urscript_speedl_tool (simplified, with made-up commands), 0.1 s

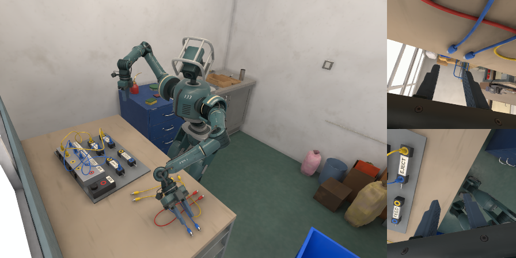R -387 553 1227, -1 100 -2, 16 2 99, 40. L 36 755 528, 58 59 -56, 67 4 74, 40. Base. Camera 817, 4 52 85, 100 -8 0

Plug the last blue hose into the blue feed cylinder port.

right: speedl(in_tool([0.000, 0.000, 0.000, 0.00, 0.00, 0.00]), a=5)
right: rq_move(162)
left: speedl(in_tool([0.014, -0.005, 0.038, -0.05, -0.04, 0.11]), a=5)
left: rq_move(162)
set_base([0.000, 0.000, 0.00])
